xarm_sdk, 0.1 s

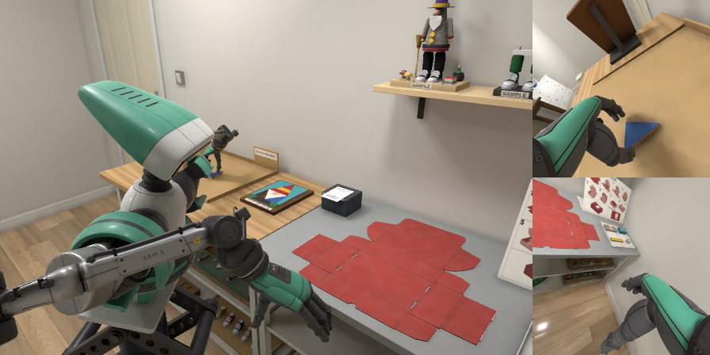R 404 -290 226, 0 0 -100, 100 0 0, 96, tips 15 -12 123, 21 106 124, 4 106 125, -13 107 122, -28 104 102. L -4 868 54, -2 0 -100, 90 -44 -2, 57, tips 15 -11 124, 24 -83 126, 6 -83 125, -10 -40 67, -21 -39 60. Base. Camera 424 -804 725, -9 92 -39, 100 8 -3
right.set_servo_cartesian([403.6, -289.7, 225.7, -180.0, 0.0, 90.0])
right.set_gripper_position(850)
right.move_thumb(14.9, -12.0, 123.1)
right.move_index(21.1, 105.6, 124.2)
right.move_middle(3.9, 106.3, 125.3)
right.move_ring(-12.6, 106.7, 121.6)
right.move_little(-28.2, 104.4, 102.2)
left.set_servo_cartesian([-3.9, 868.1, 54.0, -178.9, 0.6, 64.2])
left.set_gripper_position(504)
left.move_thumb(14.8, -10.9, 124.3)
left.move_index(23.6, -83.2, 125.6)
left.move_middle(6.1, -82.7, 125.3)
left.move_ring(-10.1, -40.0, 66.5)
left.move_little(-21.3, -39.3, 59.7)
base.move(0.0, 0.0, 0.0)

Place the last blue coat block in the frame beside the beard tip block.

right.set_servo_cartesian([403.7, -289.7, 225.6, -180.0, 0.0, 90.0])
left.set_servo_cartesian([-4.4, 869.4, 43.2, -178.9, 0.6, 63.9])
left.move_thumb(14.9, -11.1, 124.3)
left.move_index(23.6, -83.7, 125.6)
left.move_middle(6.1, -82.5, 125.3)
left.move_ring(-10.1, -40.0, 66.6)
left.move_little(-20.6, -39.3, 59.3)
base.move(-0.2, 0.2, 0.0)
